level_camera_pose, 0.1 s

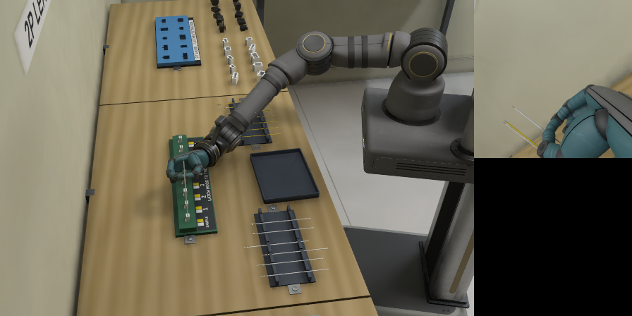R -112 742 845, 13 -14 -98, -99 4 -13, 0, tips 16 33 91, 16 42 92, 5 37 57. Base. Camera 1647, 0 63 78, 100 0 0
R472685461513486402401504487000t500500500i500500500m500500500 B500500500

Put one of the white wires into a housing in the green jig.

R472687461513486402401504487000t499504498i501496498m500500501
